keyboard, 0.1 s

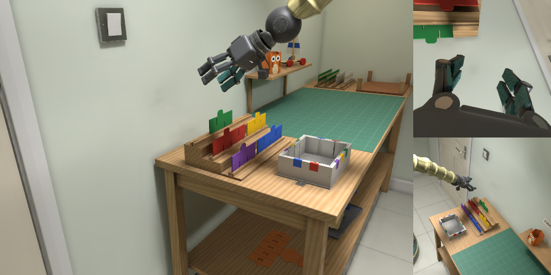R 17 161 891, -74 61 29, -59 -39 -71, 80. Camera 441, -1 35 94, 100 3 0

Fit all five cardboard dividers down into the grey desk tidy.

> d10 f9 w21 i7 q4 l3 x9
